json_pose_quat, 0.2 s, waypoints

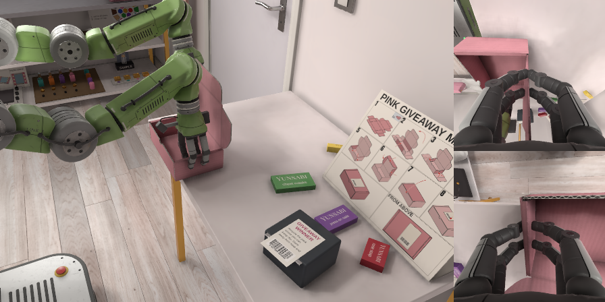R 573 -134 788, 2 -18 -98, 1 98 -18, 3, tips 18 -10 145, 18 9 141, -18 9 142, -18 -10 145. L 656 54 876, 7 -37 -93, 100 3 6, 0, tips 18 3 145, 18 -7 146, -18 -13 144, -18 4 145. Base. Camera 254 -938 1434, 37 73 -58, 89 -45 2
{"right": {"position": [0.573, -0.134, 0.788], "rotation": [0.010, 0.003, 0.996, -0.092], "gripper": 0.003, "thumb": [0.018, -0.010, 0.145], "index": [0.018, 0.009, 0.141], "middle": [-0.018, 0.009, 0.142], "ring": [-0.018, -0.010, 0.145]}, "left": {"position": [0.656, 0.054, 0.876], "rotation": [0.157, 0.687, 0.701, -0.111], "gripper": 0.000, "thumb": [0.018, 0.003, 0.145], "index": [0.018, -0.007, 0.146], "middle": [-0.018, -0.013, 0.144], "ring": [-0.018, 0.004, 0.145]}, "base": [0.000, 0.000, 0.000]}

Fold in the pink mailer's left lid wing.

{"right": {"position": [0.571, -0.134, 0.780], "rotation": [0.007, 0.002, 0.995, -0.095], "gripper": 0.000, "thumb": [0.018, 0.013, 0.132], "index": [0.018, -0.015, 0.129], "middle": [-0.018, -0.016, 0.129], "ring": [-0.018, 0.024, 0.122]}, "left": {"position": [0.655, 0.054, 0.876], "rotation": [0.156, 0.690, 0.698, -0.113], "thumb": [0.018, -0.009, 0.138], "index": [0.018, 0.016, 0.133], "middle": [-0.018, 0.003, 0.136], "ring": [-0.018, -0.017, 0.133]}}
